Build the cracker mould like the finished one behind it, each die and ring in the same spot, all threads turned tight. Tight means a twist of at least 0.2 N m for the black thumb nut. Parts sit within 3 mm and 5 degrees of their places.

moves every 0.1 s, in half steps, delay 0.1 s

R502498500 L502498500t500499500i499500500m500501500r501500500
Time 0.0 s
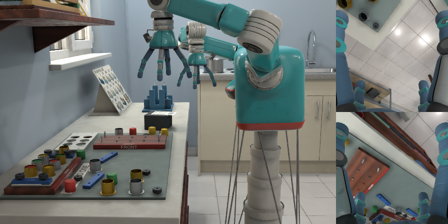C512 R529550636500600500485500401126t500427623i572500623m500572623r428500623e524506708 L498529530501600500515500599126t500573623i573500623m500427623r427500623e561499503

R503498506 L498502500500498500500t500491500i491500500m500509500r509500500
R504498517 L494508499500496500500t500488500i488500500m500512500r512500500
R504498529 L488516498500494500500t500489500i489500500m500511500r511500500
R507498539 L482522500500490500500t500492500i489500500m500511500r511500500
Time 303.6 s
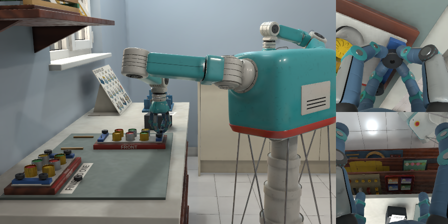C512 R618550708500600499424500435126t500427623i572500623m500572623r428500623e682514739 L490599642500600500560500580019t500517622i516500622m500484622r483500622e473523576

L504496501500622500500
L504496501500616500500e500498502
L502496498500470500500
hold
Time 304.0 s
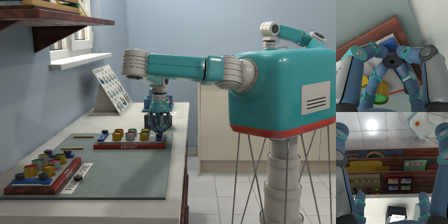C512 R618550708500600500424500435126t500427623i572500623m500572623r428500623e682514738 L489599643500600500599500516019t500517622i516500622m500484622r483500622e473523576

hold
hold
hold
L502496498502516500500
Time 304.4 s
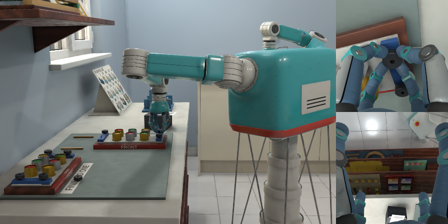C512 R618550708500600500424500435126t500427623i572500623m500572623r428500623e682514738 L489599643500600500588500548019t500517622i516500622m500484622r483500622e473523576

L502496498502532500500
L502496500500540500500
L502496500500540500500
L502496498500540500500
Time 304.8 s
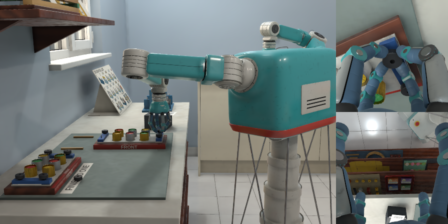C512 R618550708500600500424500435126t500427623i572500623m500572623r428500623e682514738 L489599643500600500597500523019t500517622i516500622m500484622r483500622e473524575

L502496498500542502500
L502496498500542502500
L502496498500540500500
L502496498500528500500
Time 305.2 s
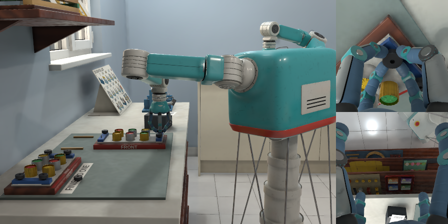C512 R618550708500600499424500435126t500427623i572500623m500572623r428500623e682514738 L490599643500600500600500497019t500517622i516500622m500484622r483500622e473524575

L502496498500516500500
L502496498500508500500
hold
hold
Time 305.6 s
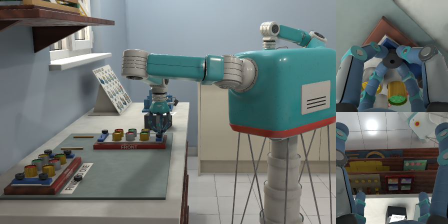C512 R618550708500600500424500435126t500427623i572500623m500572623r428500623e682514738 L490599643500600500599500487019t500517622i516500622m500484622r483500622e473524575

L502496498500514500500
L502496498500528500500
L502496498500532500500
L502496498500530500500
